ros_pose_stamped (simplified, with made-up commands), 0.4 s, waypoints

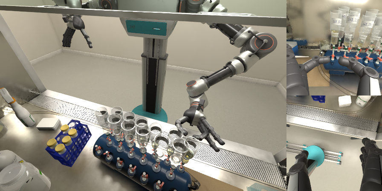R 348 -350 341, 36 8 -93, 27 -96 2, 126, tips 0 -75 145, 23 74 147, 0 74 147, -23 74 147. L 631 359 167, 100 -10 0, -10 -100 0, 17, tips 0 18 129, 23 -100 131, 0 -17 131, -23 -100 131. Base. Camera 949 293 592, -72 -27 -63, -35 94 0
right_pose: {position: {x: 0.3480, y: -0.3495, z: 0.3415}, orientation: {x: -0.973, y: -0.135, z: -0.187, w: 0.017}}
right_gripper: {position: 0.1261}
right_thumb: {thumb_x: 0.0000, thumb_y: -0.0753, thumb_z: 0.1451}
right_index: {index_x: 0.0230, index_y: 0.0736, index_z: 0.1467}
right_middle: {middle_x: 0.0000, middle_y: 0.0736, middle_z: 0.1467}
right_ring: {ring_x: -0.0230, ring_y: 0.0736, ring_z: 0.1467}
left_pose: {position: {x: 0.6315, y: 0.3592, z: 0.1671}, orientation: {x: 0.707, y: -0.034, z: 0.706, w: 0.036}}
left_gripper: {position: 0.0170}
left_thumb: {thumb_x: 0.0000, thumb_y: 0.0181, thumb_z: 0.1289}
left_index: {index_x: 0.0230, index_y: -0.1002, index_z: 0.1314}
left_middle: {middle_x: 0.0000, middle_y: -0.0165, middle_z: 0.1305}
left_ring: {ring_x: -0.0230, ring_y: -0.1002, ring_z: 0.1314}
base: {forward: 0.0000, left: 0.0000, turn_left: 0.000}

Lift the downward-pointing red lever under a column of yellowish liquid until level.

right_pose: {position: {x: 0.3481, y: -0.3495, z: 0.3416}, orientation: {x: -0.973, y: -0.135, z: -0.187, w: 0.017}}
left_pose: {position: {x: 0.7168, y: 0.3520, z: 0.1185}, orientation: {x: 0.704, y: -0.044, z: 0.708, w: 0.028}}
left_gripper: {position: 0.0169}
left_thumb: {thumb_x: 0.0000, thumb_y: 0.0179, thumb_z: 0.1286}
left_index: {index_x: 0.0230, index_y: -0.1030, index_z: 0.1287}
left_middle: {middle_x: 0.0000, middle_y: -0.0164, middle_z: 0.1307}
left_ring: {ring_x: -0.0230, ring_y: -0.1030, ring_z: 0.1287}
